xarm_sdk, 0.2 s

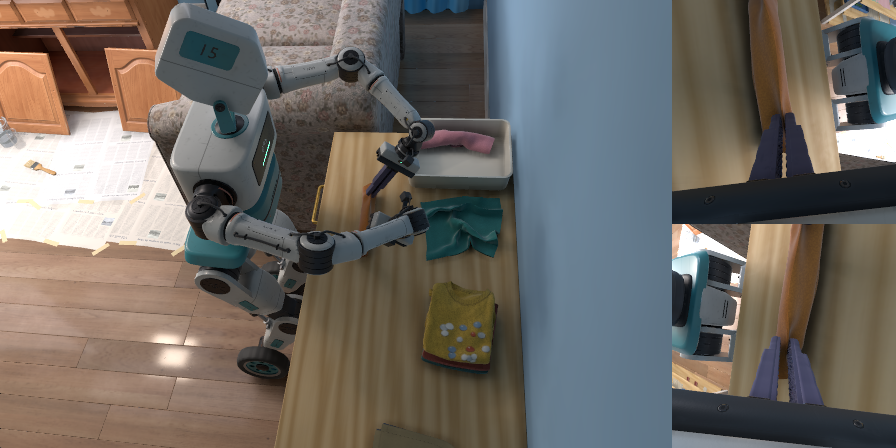R 412 -75 55, -60 29 -75, 78 0 -62, 11. L 411 101 55, -59 -29 -76, -79 0 61, 5. Base. Camera 635 -1082 1493, -18 58 -79, 98 14 -11
right.set_servo_cartesian([412.2, -75.4, 54.8, -140.2, -13.5, 79.3])
right.set_gripper_position(73)
left.set_servo_cartesian([410.9, 100.7, 54.6, 140.9, -13.1, -79.3])
left.set_gripper_position(36)
base.move(0.0, 0.0, 0.0)

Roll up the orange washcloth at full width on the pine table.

right.set_servo_cartesian([415.3, -75.9, 56.8, -140.7, -13.3, 79.0])
right.set_gripper_position(52)
left.set_servo_cartesian([414.1, 100.2, 56.6, 140.8, -13.0, -79.4])
left.set_gripper_position(33)
